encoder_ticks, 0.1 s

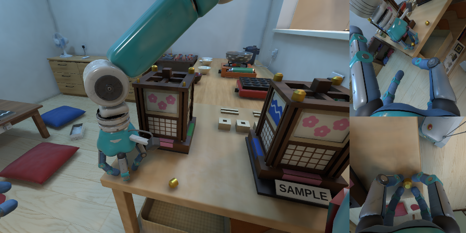R joints 84 35 -110 95 85 -52 8, 423 -141 15, 0 0 -100, 34 94 0, 27, tips 0 -20 123, 20 0 123, 0 20 123, -20 0 123. L joints 66 51 -101 107 -120 -11 -84, 403 37 105, 17 -91 -37, -98 -19 0, 28, tips 0 21 123, 95 0 110, 0 -21 123, -92 0 112. Torso joints 474. Base. Head -41 30. Camera 145 -59 312, 66 -57 -50, -65 -76 0
3009,2449,799,3128,3017,1454,2140,27,0,-20,123,20,0,123,0,20,123,-20,0,123,2802,2627,900,3264,678,1918,1089,28,0,21,123,95,0,110,0,-21,123,-92,0,112,474,0,0,2048,1585,2388

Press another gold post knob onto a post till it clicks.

3008,2449,799,3128,3016,1455,2141,27,0,-20,123,20,0,123,0,20,123,-20,0,123,2801,2626,900,3264,678,1918,1089,28,0,21,123,97,0,108,0,-21,123,-95,0,109,474,0,0,2048,1585,2388
